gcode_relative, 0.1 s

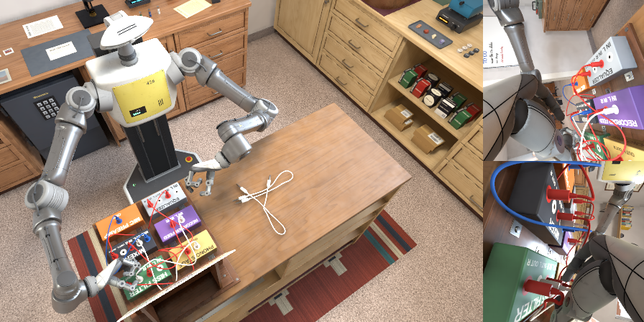R 730 -314 88, 50 67 -55, -78 62 4, 13, tips 16 30 122, 18 71 124, 7 47 80, -11 44 71. L 601 -15 202, 51 -62 -59, 77 64 0, 12, tips 17 -31 122, 18 -71 123, 7 -47 80, -11 -44 71. Base. Camera 1171 -192 1288, -47 30 -83, 52 85 2

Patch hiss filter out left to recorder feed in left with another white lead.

T1 G91 G1 X0.3 Y-0.2 Z0.1 A0.0 B0.0 C0.0 S11.6
T2 G91 G1 X0.0 Y0.0 Z0.0 A0.0 B0.0 C0.0 S11.9
